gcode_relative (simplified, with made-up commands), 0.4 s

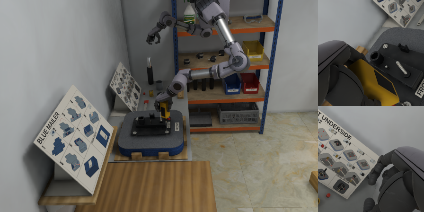R 389 -330 417, 0 0 -100, 100 1 0, 11, tips 15 28 108, 22 64 110, 5 43 74, -11 40 66, -27 38 59. L 294 366 268, 1 0 -100, -90 44 -1, 35, tips 10 -23 124, 23 -72 125, 5 -74 125, -12 -66 122, -32 -67 109. Base. Camera 201 1747 1143, 8 -85 -52, -100 -5 -7

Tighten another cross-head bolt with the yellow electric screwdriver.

T1 G91 G1 X0.0 Y0.0 Z0.0 A0.0 B0.0 C0.0 S11.4
T2 G91 G1 X-0.8 Y0.2 Z0.8 A-0.1 B0.0 C1.1 S20.5
T2 M100 (thumb) 1.2 0.0 0.0
